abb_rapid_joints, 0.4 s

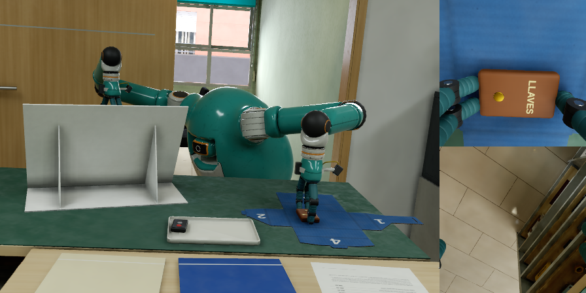R joints 111 77 -40 117 113 -115 -17, 418 -222 131, 0 0 -100, 0 100 0, 126, tips 0 -75 146, 12 74 147, -12 74 147. L joints 122 140 -95 101 -77 90 39, 276 629 19, 0 0 -100, 60 80 0, 71, tips 0 49 145, 12 -39 147, -12 -39 147. Torso joints 323. Base. Camera 1243 1407 447, -63 -75 -21, -77 63 6
T_ROB_R: MoveAbsJ [111.3,77.3,-39.8,117.4,113.4,-115.2,-16.5], vmax, fine, tool0;
T_ROB_R: g_MoveTo 126.1;
T_ROB_R: Set_thumb [0.0,-74.9,145.6];
T_ROB_R: Set_index [11.5,73.6,146.7];
T_ROB_R: Set_middle [-11.5,73.6,146.7];
T_ROB_L: MoveAbsJ [121.6,140.3,-94.9,101.2,-77.2,90.0,39.5], vmax, fine, tool0;
T_ROB_L: g_MoveTo 71.0;
T_ROB_L: Set_thumb [0.0,49.2,145.3];
T_ROB_L: Set_index [11.5,-39.1,146.8];
T_ROB_L: Set_middle [-11.5,-38.8,146.7];
Set_torso [323.3];
Set_base [0.0,0.0,0.0];

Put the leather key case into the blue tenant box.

T_ROB_R: MoveAbsJ [111.5,77.3,-39.7,117.3,113.5,-115.3,-16.5], vmax, fine, tool0;
T_ROB_L: MoveAbsJ [122.1,137.1,-90.4,99.1,-76.4,94.5,41.6], vmax, fine, tool0;
T_ROB_L: g_MoveTo 84.9;
T_ROB_L: Set_thumb [0.0,55.7,145.4];
T_ROB_L: Set_index [11.5,-49.9,147.0];
T_ROB_L: Set_middle [-11.5,-49.5,147.0];
Set_torso [322.1];
Set_base [-0.1,-0.1,0.0];
